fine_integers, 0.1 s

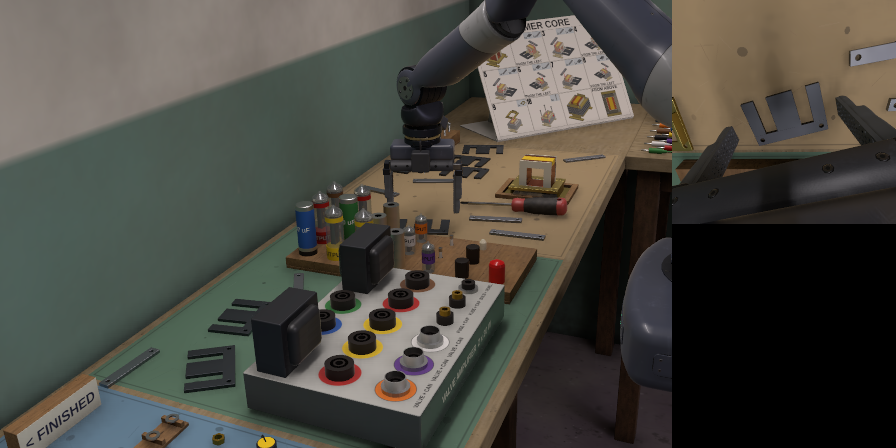R 568 -258 841, 1 0 -100, -96 -27 -1, 110. Base. Camera 91 951 1329, 45 -82 -37, -89 -46 -7
56828,-25798,84142,-25018,18885,-85,11000,0,0,0

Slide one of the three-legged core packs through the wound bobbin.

56898,-25720,82054,-25021,18882,-98,11000,-6,7,5
